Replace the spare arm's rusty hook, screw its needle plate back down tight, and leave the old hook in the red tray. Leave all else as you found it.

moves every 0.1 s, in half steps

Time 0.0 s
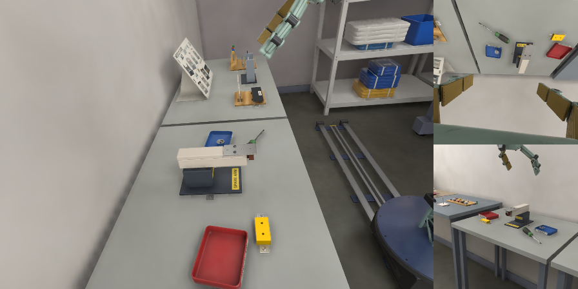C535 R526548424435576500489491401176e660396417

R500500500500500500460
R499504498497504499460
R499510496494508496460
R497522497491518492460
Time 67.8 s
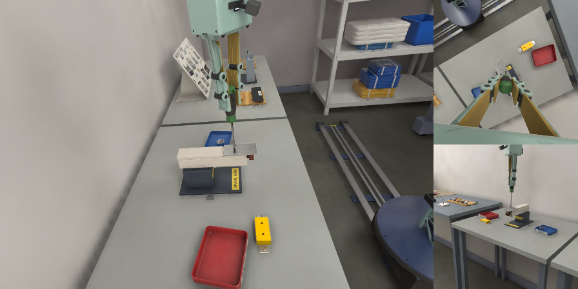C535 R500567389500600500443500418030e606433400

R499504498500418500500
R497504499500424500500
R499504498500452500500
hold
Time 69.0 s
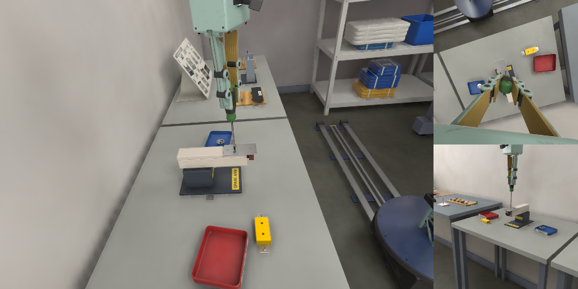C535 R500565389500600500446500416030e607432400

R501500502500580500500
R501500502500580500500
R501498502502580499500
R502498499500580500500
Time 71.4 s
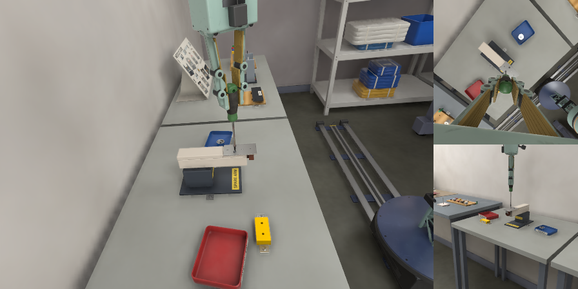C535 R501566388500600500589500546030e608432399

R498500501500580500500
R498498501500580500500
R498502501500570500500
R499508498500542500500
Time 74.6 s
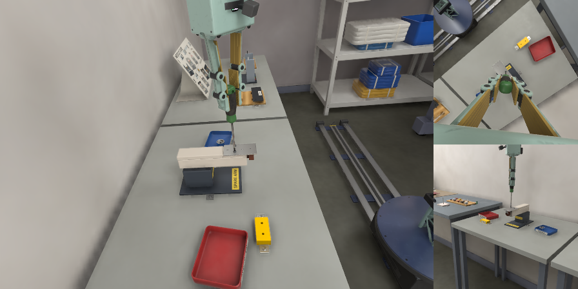C535 R500567389500600500430500429030e607433400

R499502498500418500500
R500502500500418500500
R499502498500418500500
R499502498500434500500
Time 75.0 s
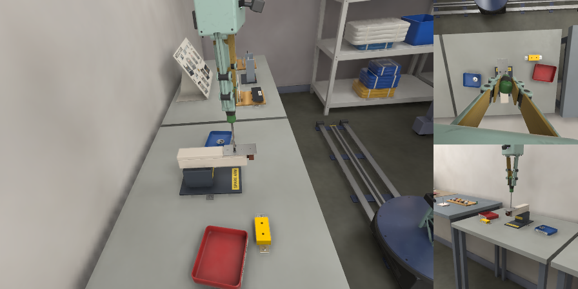C535 R500567389500600500483500402030e607433400

R499502498500466500500
hold
hold
hold
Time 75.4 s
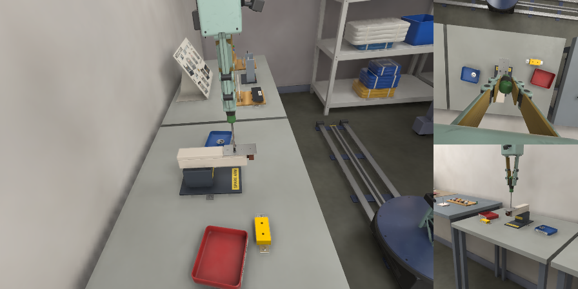C535 R500567388500600500491500400030e607433400

R500494500500500500500
R500488500500506500500
R500488500500534500500
R499494503500566500500
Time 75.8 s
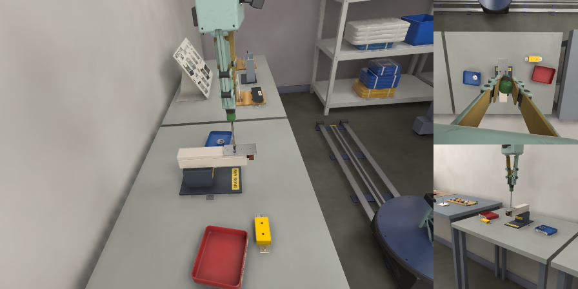C535 R500565389500600500474500403030e607432400

R499498503500580500500
R501500502500582500500
R503500501500580500500
R503500501500580500500
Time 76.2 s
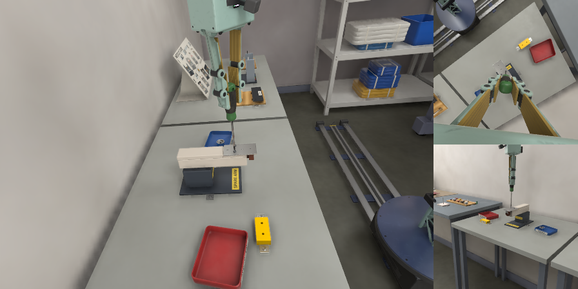C535 R500565389500600500428500430030e607432400

R500498500500580500500
R500500500500582500500
R502500499499582498500
R503500501500580500500
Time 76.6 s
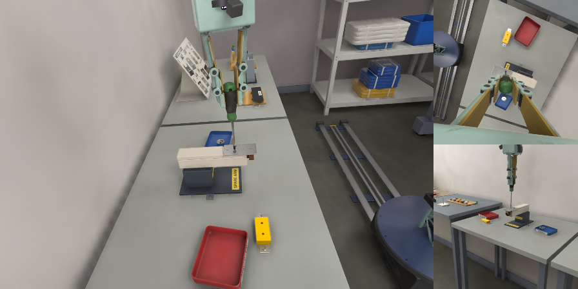C535 R501565389500600500401500484030e607432400

R501498502500580500500
R502498499500582500500
R502500499500582500500
R502500499502580499500
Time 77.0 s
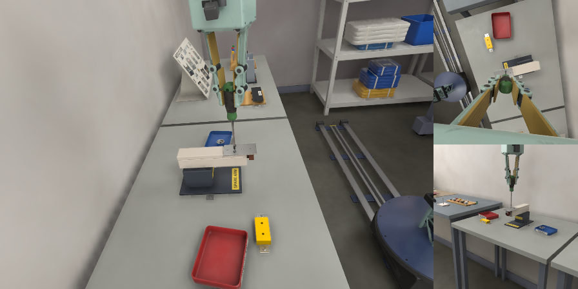C535 R501565389500600500414500550030e608431400

R502500499500580500500
R501500497499580498500
R502500499499582498500
R499500498500582500500
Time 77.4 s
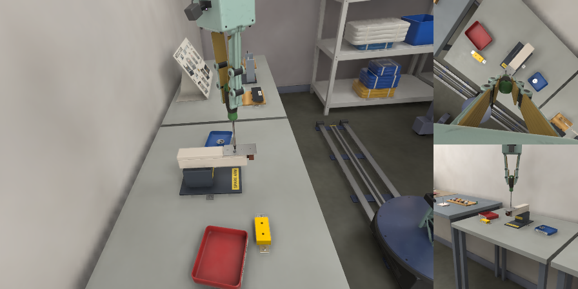C535 R501565389501600500458500591030e608432400

R501500497500582500500
R501498497500580500500
R500498500500580500500
R500500500500580500500
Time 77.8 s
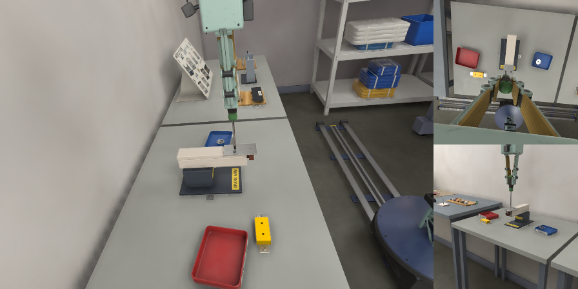C535 R501565389500600500518500598030e608431400

R499500498500582500500
R499500498500582500500
R499498498500580500500
R499500498500580500500
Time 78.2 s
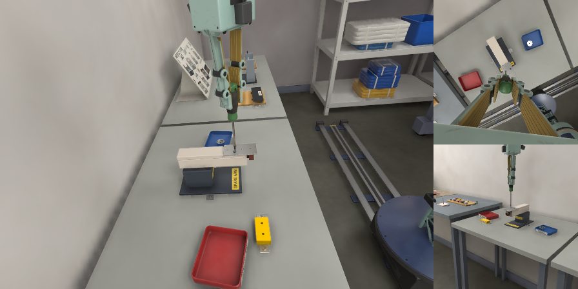C535 R501565388500600500571500570030e608431399

R499500498500582500500
R497500499500582500500
R498498501500580500500
R498500501500580500500
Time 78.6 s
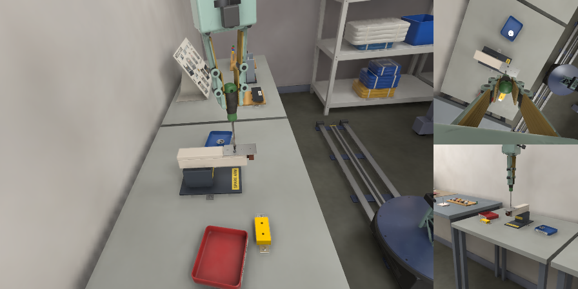C535 R501565388500600500599500517030e608432399

R500502500500572500500
R500508500500542500500
R500512500500502500500
R500510500500460500500
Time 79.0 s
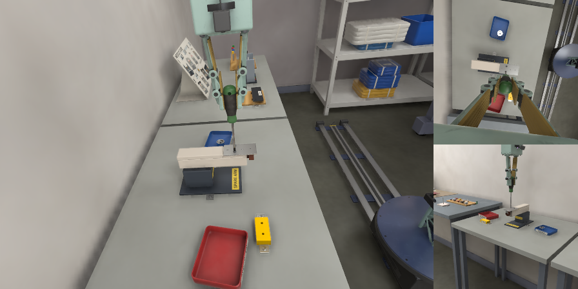C535 R501567388500600500600500497030e607432399

R502504499500432500500
R502502499500418500500
R503502501500416500500
R503502501500418500500
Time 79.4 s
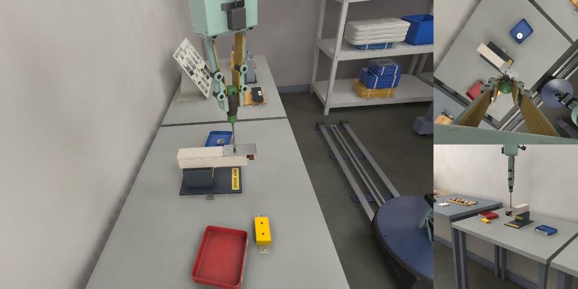C535 R501567388500600500588500547030e607432399

R503502501500418500500
R500502500499418498500
R500502500501420497500
R503502501500420500500
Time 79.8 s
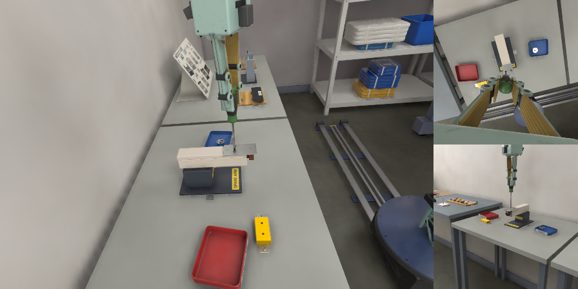C535 R501567388500600500538500592030e607432399

R503502501500418500500
R501502502500418500500
R498502501501420497500
R501502502502420499500
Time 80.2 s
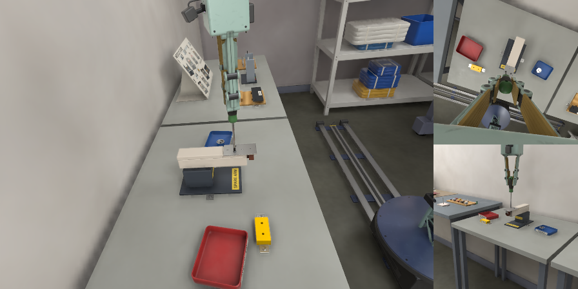C535 R501567389500600500485500599030e608432400

R501502502500418500500
R499502503499418498500
R498502501501418497500
R500502500502420499500
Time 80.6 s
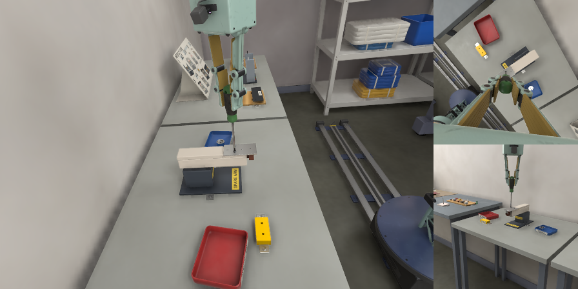C535 R501567389500600499426501567030e607432400

R502502499503420501500
R498502501500418500500
R496502501501418497500
R498502501500418500500
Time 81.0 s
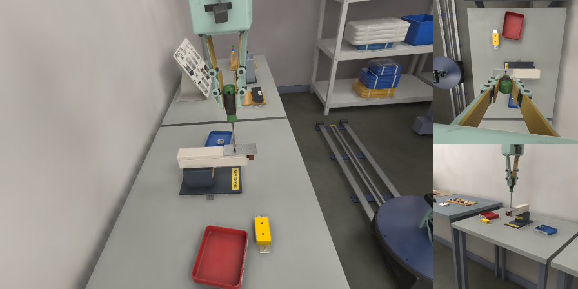C535 R501567389500600499401500512030e607432400

R500502500500420500500
R500502500502420499500
R497502499502418499500
R500502500500418500500
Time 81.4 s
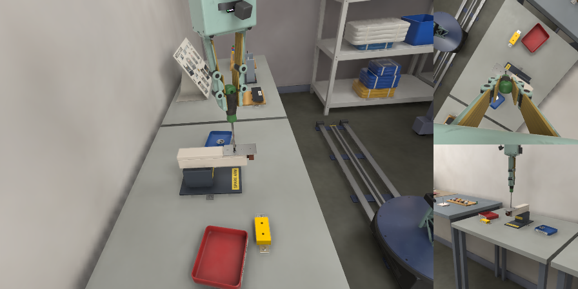C535 R501567389500600500412500453030e607432400

R498502501500420500500
R497502499500420500500
R499502498502418499500
R499502498502418499500
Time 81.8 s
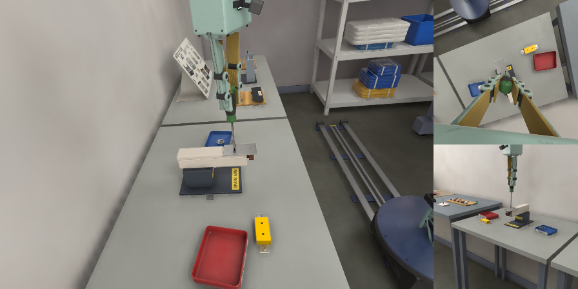C535 R500567389500600500448500415030e607432400

R499502498500420500500
R500502500500434500500
R500502500500466500500
hold
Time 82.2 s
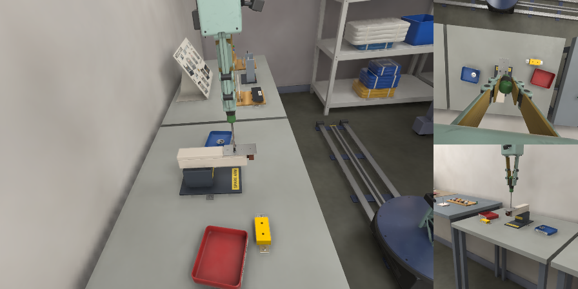C535 R500567388500600500491500400030e607432400

hold
hold
R498494501
R500486500500506500500
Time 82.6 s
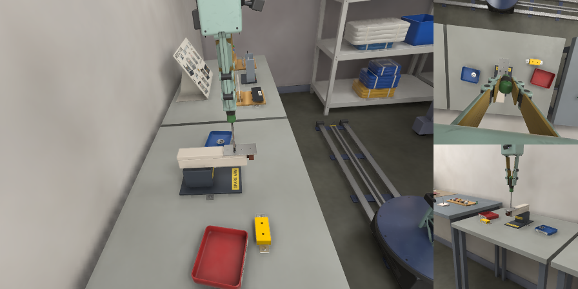C535 R500566389500600500491500400030e607432400

R500486500500534500500
R500494500500566500500
R499500503500580500500
R501500502500580500500
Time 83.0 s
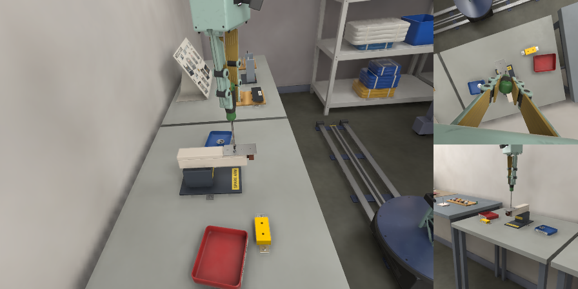C535 R500565389500600500446500416030e608432400

R501498502500580500500
R500500500500580500500
R500500500499580498500
R502500499500582500500
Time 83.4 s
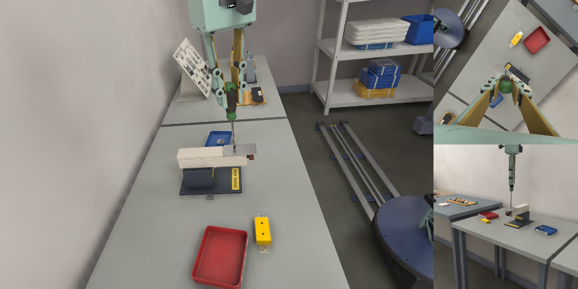C535 R500565389500600500408500462030e607432400

R503498501500582500500
R503498501500582500500
R500500500500580500500
R502502499499580498500
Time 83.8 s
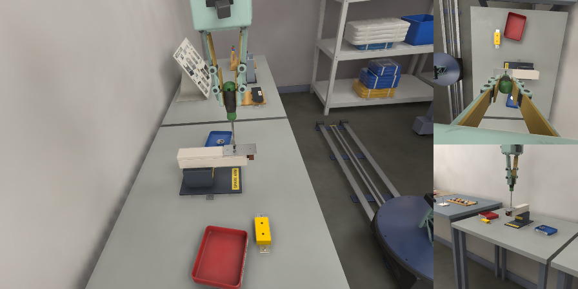C535 R501565389500600500402500522030e608431400

R502500499502582499500
R500498500500582500500
R501498497500580500500
R502500499500580500500
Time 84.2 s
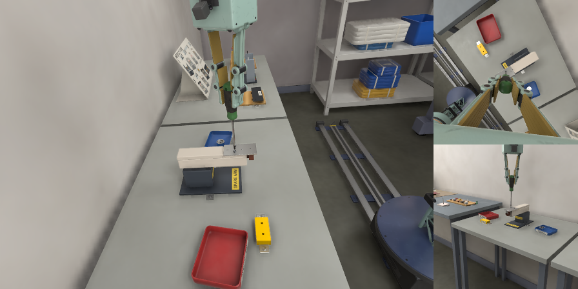C535 R501565389500600500433500574030e608431400

R502500499500582500500
R502500499500582500500
R501498497500580500500
R499500498500580500500
